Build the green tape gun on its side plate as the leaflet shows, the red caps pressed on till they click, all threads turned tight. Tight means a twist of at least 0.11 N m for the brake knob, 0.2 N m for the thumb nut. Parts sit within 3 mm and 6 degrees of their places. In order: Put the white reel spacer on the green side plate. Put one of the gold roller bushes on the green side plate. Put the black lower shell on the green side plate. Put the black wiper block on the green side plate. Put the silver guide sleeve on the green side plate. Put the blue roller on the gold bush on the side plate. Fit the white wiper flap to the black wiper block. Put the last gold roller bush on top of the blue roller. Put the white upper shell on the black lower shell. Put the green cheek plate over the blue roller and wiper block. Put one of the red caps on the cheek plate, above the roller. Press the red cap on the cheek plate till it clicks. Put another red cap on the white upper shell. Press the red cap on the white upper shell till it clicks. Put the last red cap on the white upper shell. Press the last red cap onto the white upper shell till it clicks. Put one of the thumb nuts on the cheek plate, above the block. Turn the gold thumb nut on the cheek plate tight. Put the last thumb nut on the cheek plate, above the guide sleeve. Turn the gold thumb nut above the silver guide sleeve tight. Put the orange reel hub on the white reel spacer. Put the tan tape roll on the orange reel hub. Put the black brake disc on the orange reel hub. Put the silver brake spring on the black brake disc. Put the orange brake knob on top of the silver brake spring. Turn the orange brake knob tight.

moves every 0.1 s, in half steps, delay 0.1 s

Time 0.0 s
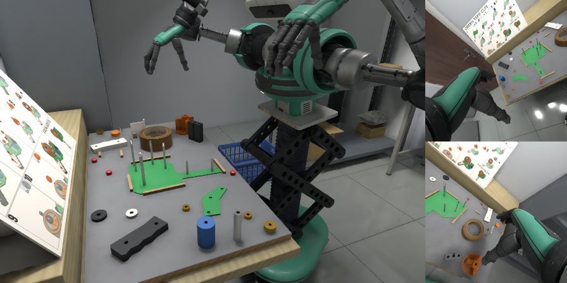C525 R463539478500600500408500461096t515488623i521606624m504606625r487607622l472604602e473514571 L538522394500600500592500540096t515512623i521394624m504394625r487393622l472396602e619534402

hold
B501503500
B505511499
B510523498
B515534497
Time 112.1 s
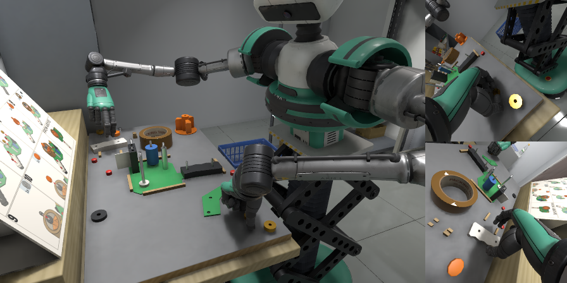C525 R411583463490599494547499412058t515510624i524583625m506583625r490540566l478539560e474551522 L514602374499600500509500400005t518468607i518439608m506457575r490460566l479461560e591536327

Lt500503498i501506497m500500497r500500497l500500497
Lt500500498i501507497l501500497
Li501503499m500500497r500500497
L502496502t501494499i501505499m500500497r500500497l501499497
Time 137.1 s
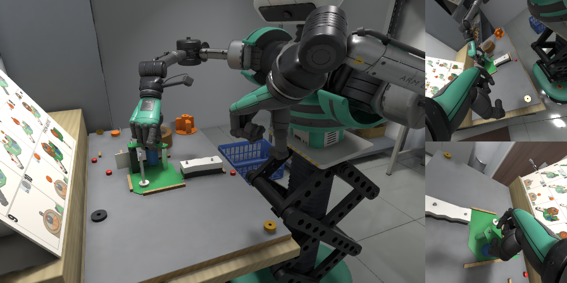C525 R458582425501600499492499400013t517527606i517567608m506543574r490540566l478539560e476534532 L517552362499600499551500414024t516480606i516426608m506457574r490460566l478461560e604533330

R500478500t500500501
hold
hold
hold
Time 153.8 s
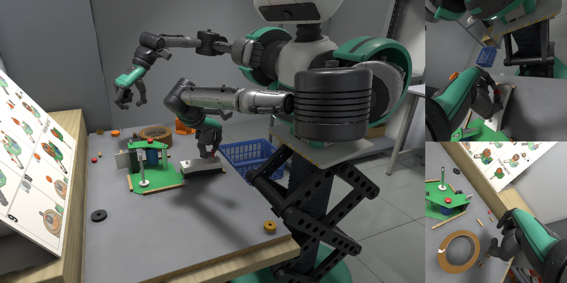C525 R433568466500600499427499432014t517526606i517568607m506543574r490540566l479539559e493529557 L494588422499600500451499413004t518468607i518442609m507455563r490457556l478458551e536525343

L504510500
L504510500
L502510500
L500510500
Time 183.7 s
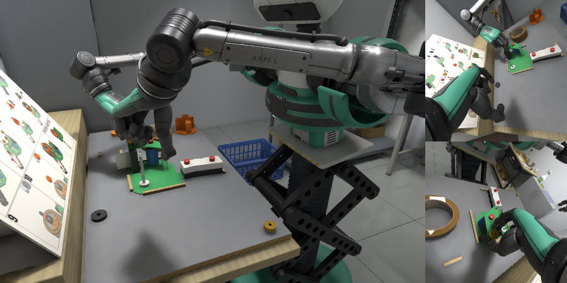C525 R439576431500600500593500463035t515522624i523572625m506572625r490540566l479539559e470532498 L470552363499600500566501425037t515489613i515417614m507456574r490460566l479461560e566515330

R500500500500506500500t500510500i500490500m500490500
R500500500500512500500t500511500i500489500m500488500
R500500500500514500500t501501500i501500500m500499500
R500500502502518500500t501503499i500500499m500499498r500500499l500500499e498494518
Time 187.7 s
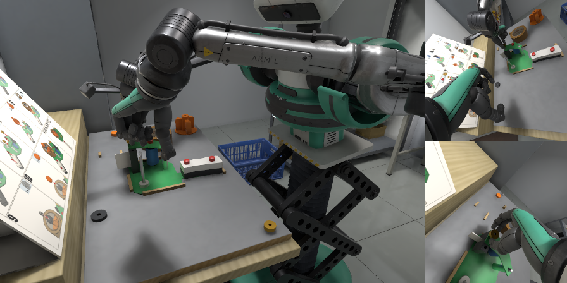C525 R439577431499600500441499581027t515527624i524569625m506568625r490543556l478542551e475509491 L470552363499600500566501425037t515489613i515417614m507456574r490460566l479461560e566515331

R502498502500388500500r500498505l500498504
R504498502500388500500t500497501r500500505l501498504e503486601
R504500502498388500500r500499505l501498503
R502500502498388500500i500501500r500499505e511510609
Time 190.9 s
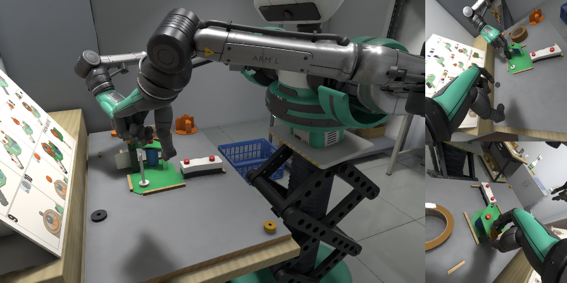C525 R439577431500600501576500435019t514531624i524565625m506565626r490540566l479539559e470532508 L470552363499600500566501425037t515489613i515417614m507456574r490460566l479461560e566515331

R502498504498608500500t502515495i499493498m499491497
R504498502498610500500t502516495i499492497m499490496r500500497e527480603
R504498500498604500500t502517494i499491497r500500497l500500498
R504498500498596502500t503518494i498491497m500490496l500500498e527452559
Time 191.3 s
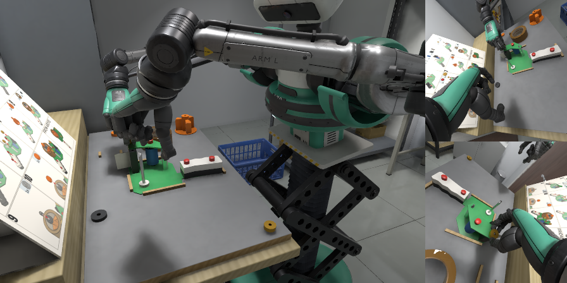C525 R439577431501600501508501400017t514532624i524564625m506564625r490540562l479540556e474528528 L470552363499600500566501425037t515489613i515417614m507456574r490460566l479461560e566515331

R504498498498592502500r500500497l500501498
R504498498498588500500l500501498
R504498498498586500500r500501497l500501498
R504498496500586500500e504454482
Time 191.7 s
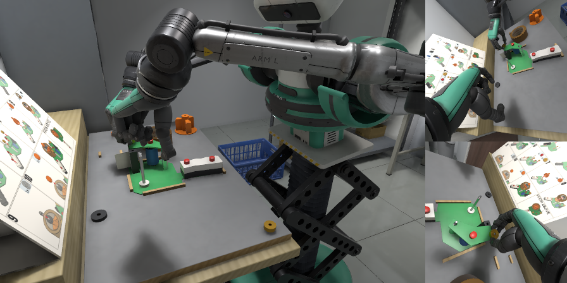C525 R440577432501600499452500412017t514532624i524564625m506564625r490540559l479540553e477521533 L470552363499600500566501425037t515489613i515417614m507456574r490460566l479461560e566515331

R502498496500588502500r500501498l500501498
R502498496500594502500e491462445
R502498496500602500500
R500498496502610500500r499501499e484470404
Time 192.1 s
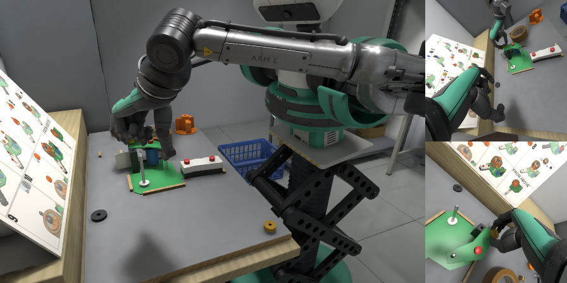C525 R440577431500600498408500461017t513532624i524564625m506564625r490541557l478542551e477513527 L470552363499600500566501425037t515489613i515417614m507456574r490460566l479461560e566515331

R501498494502612500500
R500496496502612500500e491486389
R500498498502612500500
R498498498504612500500
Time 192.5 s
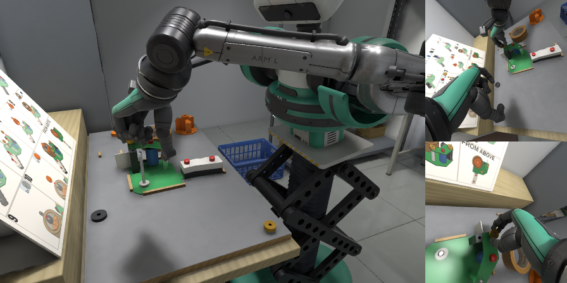C525 R440577431499600498409500541017t514532624i524564625m506564625r490542556l478542551e474509507 L470552363499600500566501425037t515489613i515417614m507456574r490460566l479461560e566515331

R498498498504612500500e504516402
R498498500502612500500e514510407 Le502506498
R498498500502612500500
R500498500502588500500
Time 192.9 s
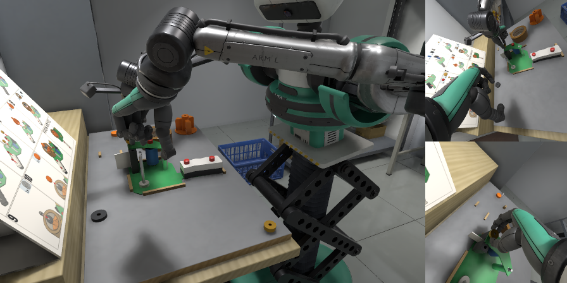C525 R439577431498600499467500595017t514532624i524564625m506564625r490542556l478542551e475511487 L470552363499600500566501425037t515489613i515417614m507456574r490460566l479461560e566515330

R500498500500544500500
R500498502500512500500
hold
hold
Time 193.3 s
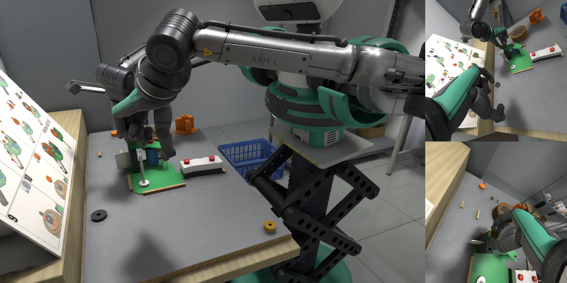C525 R439577431498600500497500600017t514532624i524564625m506564625r490542556l478542551e476516480 L470552363499600500566501425037t515489613i515417614m507456574r490460566l479461560e566515330

hold
R500498500500494500500t503512497i499494499m500494498
R500498500500488500500t501503500i500499500m500498500
R500498500500482500500t500499500i500501500m500501500e503484510
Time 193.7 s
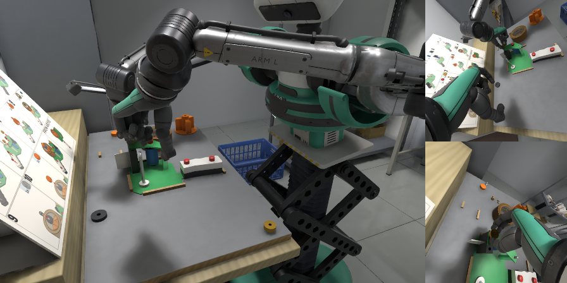C525 R439577431498600500493499600018t514531624i524564625m506564626r490542556l478542551e476515481 L470552363499600500566501425037t515489613i515417614m507456574r490460566l479461560e566515330

R500498500500470500500t499499500i500501500m500501500
R500498500500438500500t499498499i500502499m500502499
R502498500498406500500t499498500i500502500m500502500
R504500500498392500500t500492500i500507500m500507500r500499502l500499501e497464578
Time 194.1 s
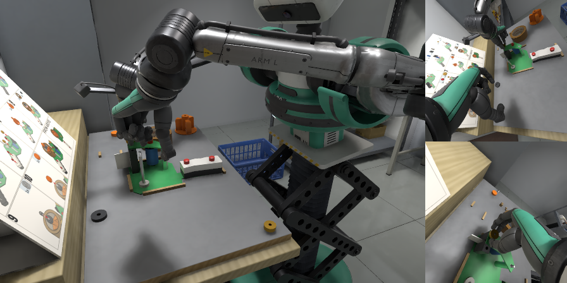C525 R439577431498600500460499592022t514529624i524566625m506566625r490542556l478542551e475512484 L470552363499600500566501425037t515489613i515417614m507456574r490460566l479461560e566515330

R504498502500388500500l500499504
R502498502500388500500t501494500m501504500r500499506l500499503e502480595
R502498500500388500500i500501500r500499504l501499505
R502500502500388500500e507506605
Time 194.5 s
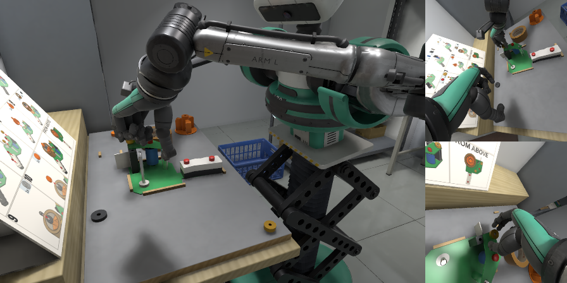C525 R440577431500600499403500522036t514522624i524572625m506573626r490540561l478540555e475506508 L470552363499600500566501425037t515489613i515417614m507456574r490460566l479461560e566516330

R502500504498388500500t501500500r500500502l500500503
R500498504498392498500r500500502l500500502e514524596
R498500504498394498500r500500502
R498498502498404500500r500500502
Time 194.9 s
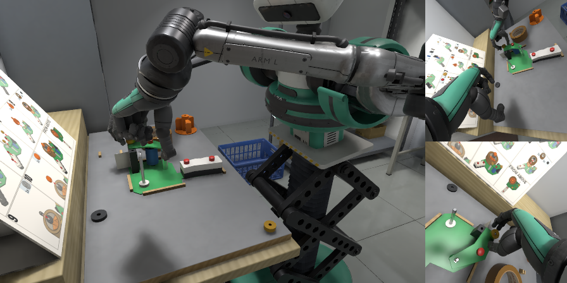C525 R440577431501600500417501444036t515522624i524572625m507572626r490540564l478540558e478511527 L470552363499600500566501425037t515489613i515417614m507456574r490460566l479461560e566516330

R496500502498414500500r500500502l501500501e505530537
R496500502498420500500r500500502
R494498501498420498500l501499501e491550509
R496500504498420498500e482576496
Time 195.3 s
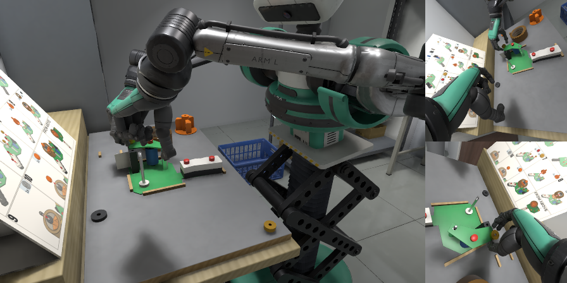C525 R440577431500600500458501409036t515522624i524572625m507572626r490540566l479540559e478515532 L470552363499600500566501425037t515489613i515417614m507456574r490460566l479461560e566516330

R496502502498412498500e478584478
R496502504500400498500
R498502500500392498500
R498500498500388498500
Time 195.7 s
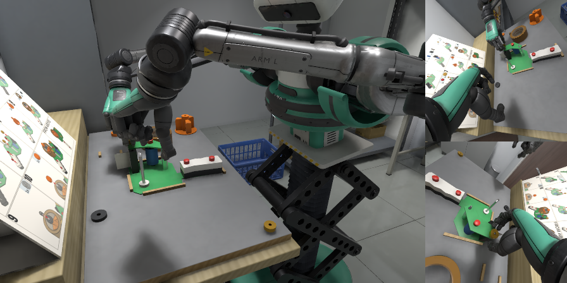C525 R439577432501600501526501403035t515522624i524572625m507572626r490540566l479539560e474530527 L470552363499600500566501425037t515489613i515417614m507456574r490460566l479461560e566515330

R498500496500386498500
R500500496500386498500e489494369
R502500496500408498500
R502496498502452500500
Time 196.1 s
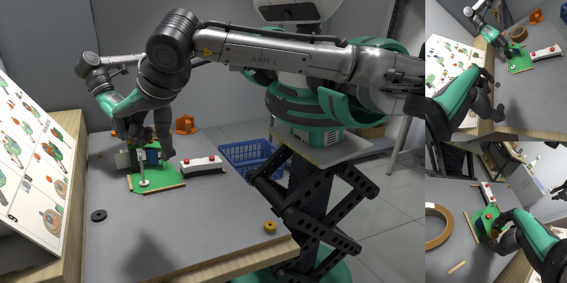C525 R439577431501600500588499453035t515522624i524572625m507572626r490540566l479539560e469533504 L470552363499600500566501425037t515489613i515417614m507456574r490460566l479461560e566515330

hold
R500498504502498500500
hold
hold
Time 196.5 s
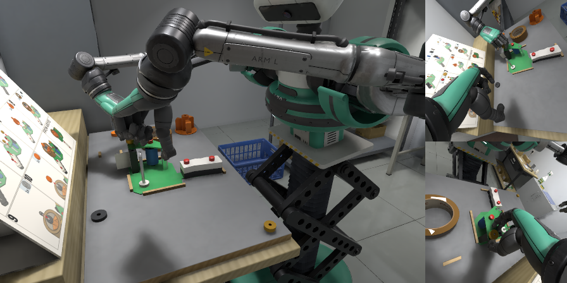C525 R439576431501600500593499464035t515522624i524572625m507572626r490540566l479539560e470532496 L470552363499600500566501425037t515489613i515417614m507456574r490460566l479461560e566515330

R500500498502506500500t500505500i500496500m500494500
R500498500500510500500t500511500i500490500m500488500
R500498502500512502500t500512500i500489500m500488500
R500500504500516502500t500502500i499499500m500498499
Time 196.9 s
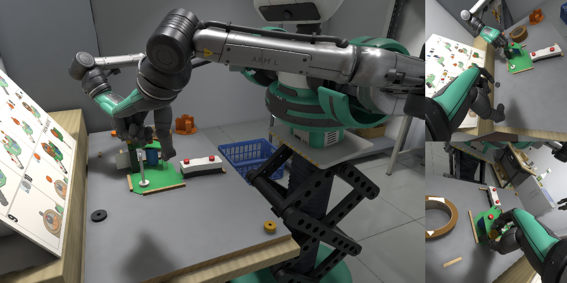C525 R439576431501600501592499460022t515528624i524566625m507565626r490540566l479539560e470532497 L470552363499600500566501425037t515489613i515417614m507456574r490460566l479461560e566515330

R498500502500522500500t501507497i499498499m499496497r500500498l500500498
R498500502500530500500t502515495i498495498m499492496r500500497l500500497e499496536
R500500502500560500500t502518494i499492498m499490496l501500497
R500498504500592500500t501514496r500500497l501501497e511494607
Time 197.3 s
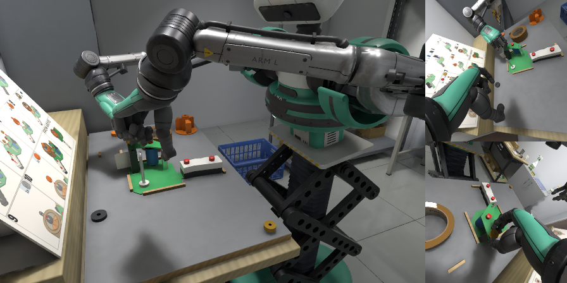C525 R439577431501600501577500436018t516532624i523565625m506565625r490540563l479539557e470532508 L470552363499600500566501425037t515489613i515417614m507456574r490460566l479461560e566516330

R502498504498610500500t501515495i499492498m500490496r500500497
R502498502498612502500l500500498e525480603
R502498500498604502500r500500497l500500498
R502498500498598500500t501515495l500500498e525456556
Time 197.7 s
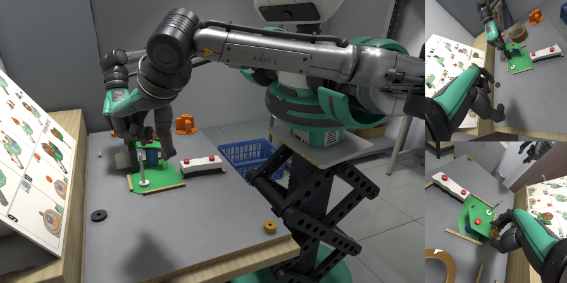C525 R439577431501600501509501400018t515532624i524564625m506564625r490540560l479539555e474529528 L470552363499600500566501425037t515489613i515417614m507456574r490460566l479461560e566516330

R502498500498592500500
R502498500498588502500r500501498l500501498
R502498498500586500500
R502498498500586500500e504454482
